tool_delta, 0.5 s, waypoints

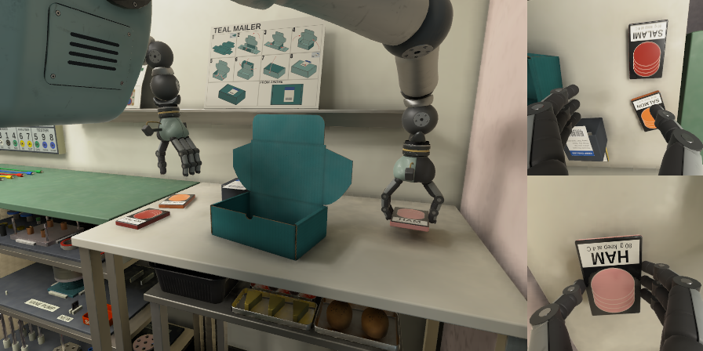R 365 259 739, 0 100 0, -89 0 46, 78, tips 0 -52 145, 23 44 147, 0 44 147, -23 44 147. L -251 173 881, 9 99 -5, -83 11 55, 103, tips 0 61 145, 23 -60 147, 0 -60 147, -23 -60 147. Base. Camera 315, 0 21 98, 100 0 0

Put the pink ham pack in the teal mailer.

R562515422500499504485t500511500i500494500m500492500r500494500 L501500500500500500501t500501500i500500500m500500500r500500500 B500500500
